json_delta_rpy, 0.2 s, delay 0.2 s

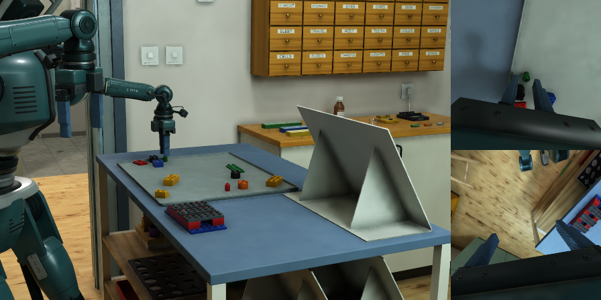R 368 -194 286, 0 0 -100, 0 100 0, 110. L 159 662 42, 0 0 -100, 69 -73 0, 28. Base. Camera 1049 -1260 503, -32 92 -21, 95 32 0

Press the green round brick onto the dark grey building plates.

{"left": {"position": {"x": 0.0, "y": 0.0, "z": -3.7}}}
